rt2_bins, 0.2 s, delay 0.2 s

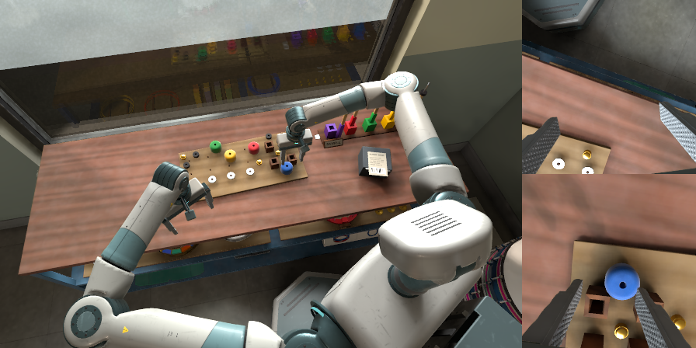R 596 -238 91, -1 0 -100, 46 89 -1, 68. L 570 235 253, 0 0 -100, 0 100 0, 128. Base. Camera 143 285 1176, 39 -30 -87, -63 -77 -1

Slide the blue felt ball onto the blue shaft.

0 128 128 128 129 128 129 120 128 128 128 128 128 128 0 128 128 128
